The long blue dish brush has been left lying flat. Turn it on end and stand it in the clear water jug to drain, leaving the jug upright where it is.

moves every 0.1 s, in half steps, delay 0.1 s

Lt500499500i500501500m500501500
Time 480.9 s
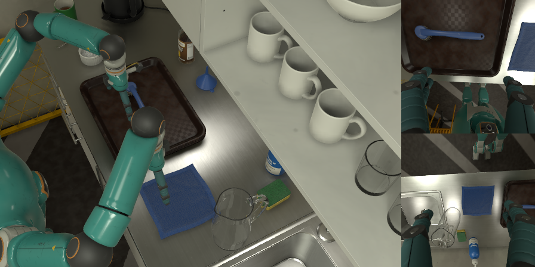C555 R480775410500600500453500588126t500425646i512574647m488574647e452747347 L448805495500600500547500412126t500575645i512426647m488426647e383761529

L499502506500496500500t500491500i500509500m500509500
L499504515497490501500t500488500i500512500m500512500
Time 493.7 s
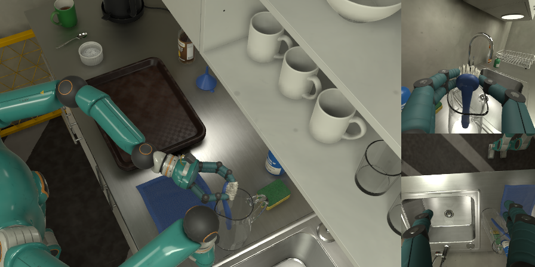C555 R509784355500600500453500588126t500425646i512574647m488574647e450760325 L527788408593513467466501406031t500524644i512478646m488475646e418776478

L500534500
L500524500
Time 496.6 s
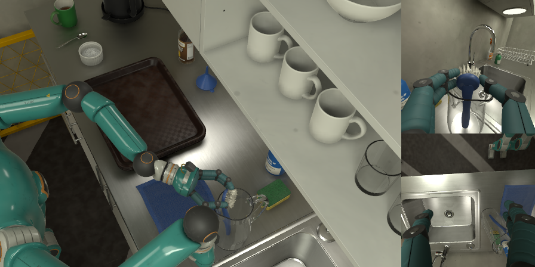C555 R509784355500600500453500588126t500425646i512574647m488574647e450760325 L527797408593513467466501406036t500527645i512476646m488473647e420784480

Lt500508500i500490500m500492500
Lt500511500i500487500m500490500
Lt500508500i500490500m500492500
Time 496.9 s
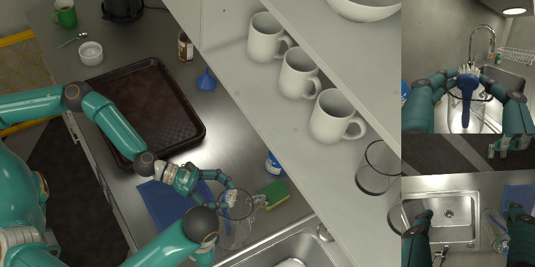C555 R509784355500600500453500588126t500425646i512574647m488574647e450760325 L527797408593513467466501406041t500530645i512473646m488471647e420784480

hold
hold
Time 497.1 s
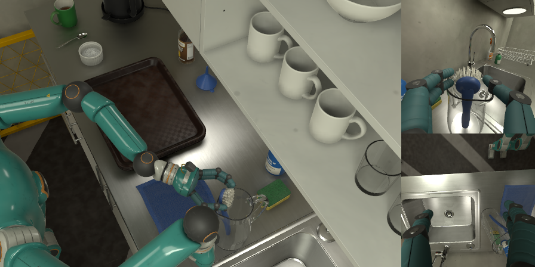C555 R509784355500600500453500588126t500425646i512574647m488574647e450760325 L527797408593513467466501406055t500537645i512465646m488464647e420784480

L500494500t500508500i500492500m500492500
L500484500t500516500i500484500m500484500
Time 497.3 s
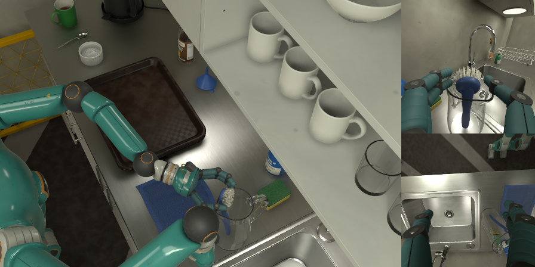C555 R509784355500600500453500588126t500425646i512574647m488574647e450760325 L527797408593513467466501406057t500537645i512463646m488463647e420784480

L497470501t500517500i500483500m500483500
L492460503i500488500
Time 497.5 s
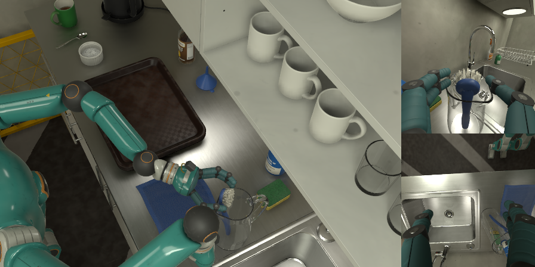C555 R509784355500600500453500588126t500425646i512574647m488574647e450760325 L527796408593513467466501406069t500544646i512457646m488457647e420783480

L484450506
L472442511
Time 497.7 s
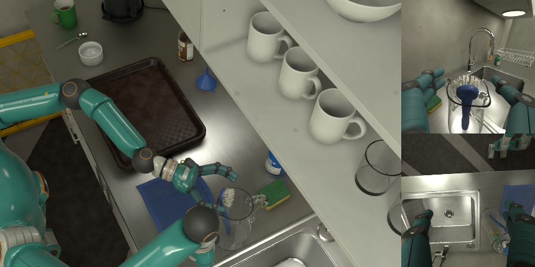C555 R509784355500600500453500588126t500425646i512574647m488574647e450760325 L527791408593513467466501406089t500554646i512447646m488447647e419780480

L455444516
L438454523e470446548
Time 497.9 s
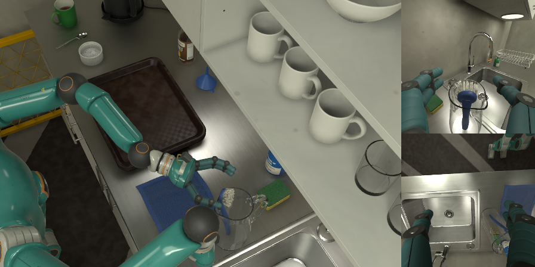C555 R509784355500600500453500588126t500425646i512574647m488574647e450760325 L524785409593513467466501406092t500555645i512446646m488446647e417775482

L430468526e469456554
L430480526e470470557
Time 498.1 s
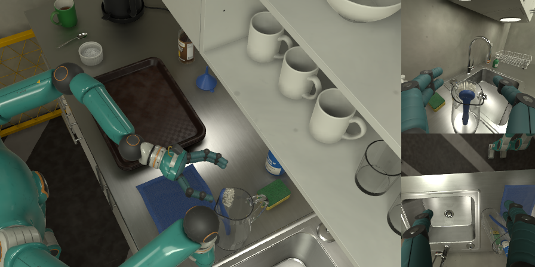C555 R509784355500600500453500588126t500425646i512574647m488574647e450760325 L517780412593513467466501406093t500555645i512446646m488445647e414769488

L436490522
L447496518
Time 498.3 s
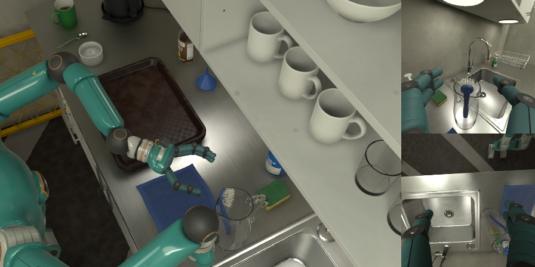C555 R509784355500600500453500588126t500425646i512574647m488574647e450760325 L509778415593513467467501406093t500555645i512446646m488445647e411766494

L463498513
L476500508
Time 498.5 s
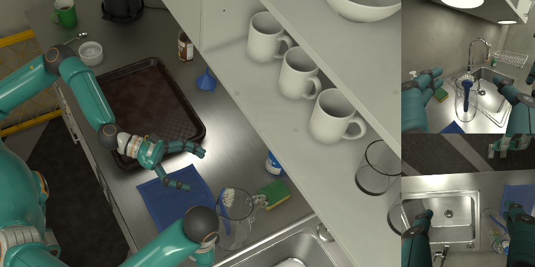C555 R509784355500600500453500588126t500425646i512574647m488574647e450760325 L503777417593513467466501406093t500555645i512446646m488445647e408764499

L487502505
hold
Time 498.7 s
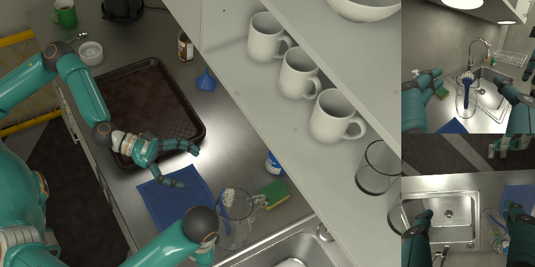C555 R509784355500600500453500588126t500425646i512574647m488574647e450760325 L500777418593513467466501406093t500555645i512446646m488445647e407764501

hold
hold
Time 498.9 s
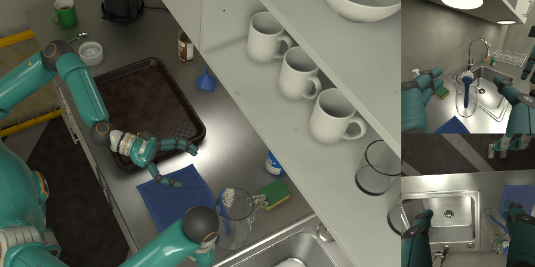C555 R509784355500600500453500588126t500425646i512574647m488574647e450760325 L499777418593513467466501406093t500555645i512446646m488445647e407764502

hold
hold
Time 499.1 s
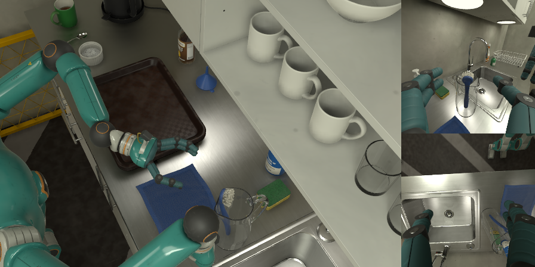C555 R509784355500600500453500588126t500425646i512574647m488574647e450760325 L499777418593513467466501406093t500555645i512446646m488445647e407764502

hold
hold
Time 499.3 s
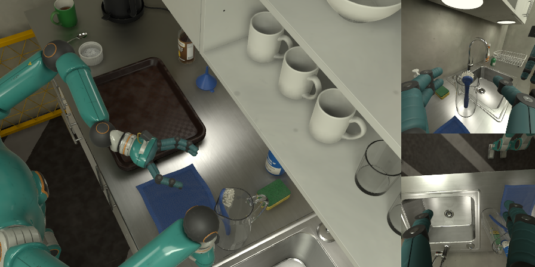C555 R509784355500600500453500588126t500425646i512574647m488574647e450760325 L499777418593513467466501406093t500555645i512446646m488445647e407764502

hold
hold
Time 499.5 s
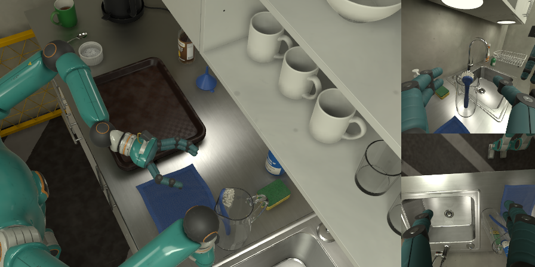C555 R509784355500600500453500588126t500425646i512574647m488574647e450760325 L499777418593513467466501406093t500555645i512446646m488445647e407764502

done
